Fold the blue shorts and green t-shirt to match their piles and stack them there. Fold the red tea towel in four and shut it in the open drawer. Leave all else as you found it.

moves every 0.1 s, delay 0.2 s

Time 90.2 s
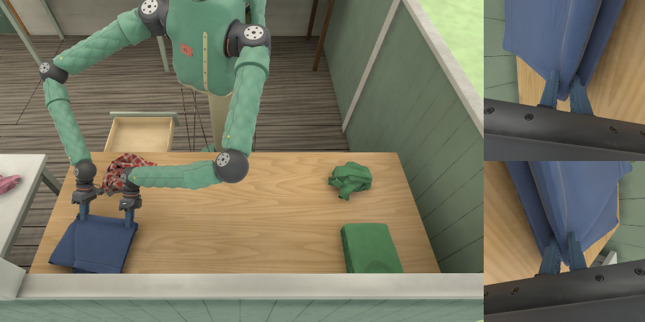C555 R327814388490569429490428431019e284731536 L378814380490569429510572568013e492715396

R502497503 L502497503
R502498504 L502497504500500500512
R502496506 L502498508
R503494509500500500503 L503496511501500500503
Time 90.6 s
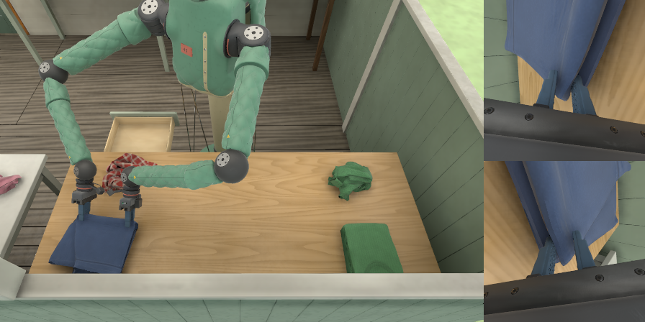C555 R327814388490569429490428431026e284731536 L378813381490569428510573568026e493715396

R504491514 L503493515e495499501
R504489516500500501504 L503490517501500500504e496496500
R504486517503500500500 L503486517503500499500
R504483518506500499505 L504483518506500499505
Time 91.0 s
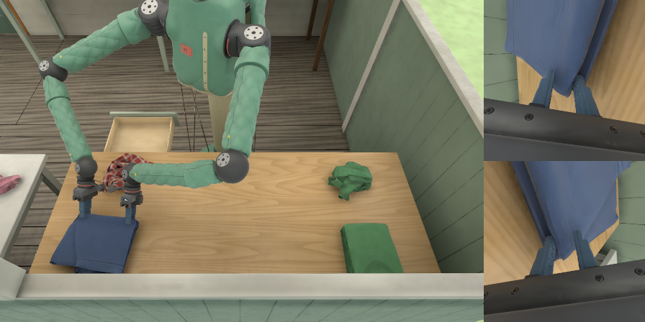C555 R327812393490569429490428431033e282730541 L379812385490569429510572569033e492713396

R504473519509500499500e493472497 L504474519509500499500
R505468520511500498500 L505468519511500499500
R504468516510500498500 L504468516510500499500
R503476512508499499500 L503475512507500499500e502488498
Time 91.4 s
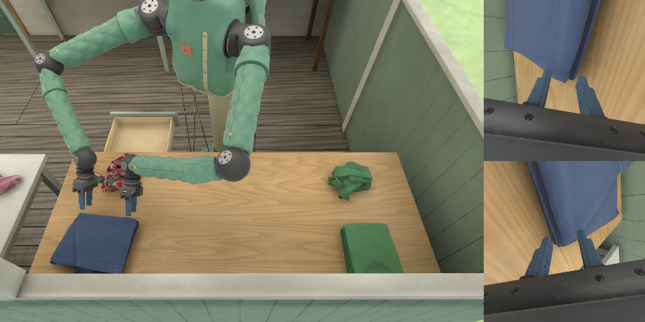C555 R329803400491576436489435425038e278719543 L380803393491576436511564576038e496708394

R502485507 L502486507504500499500
R501494503502500500503 L501494502501500499503
hold
R502499500500500500500
